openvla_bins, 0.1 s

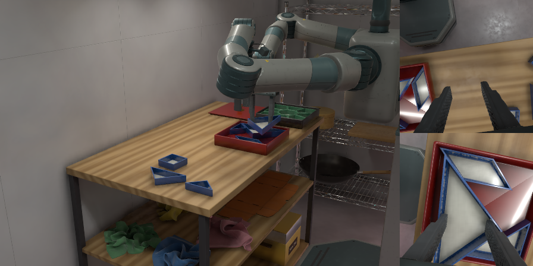R 251 -46 1811, 1 94 33, -87 -15 47, 68. L 146 -96 1535, 1 95 32, -53 28 -80, 53. Base. Camera 637, -1 -95 -33

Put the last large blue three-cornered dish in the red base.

131 133 124 127 129 129 150 128 128 128 128 128 128 105 128 128 128
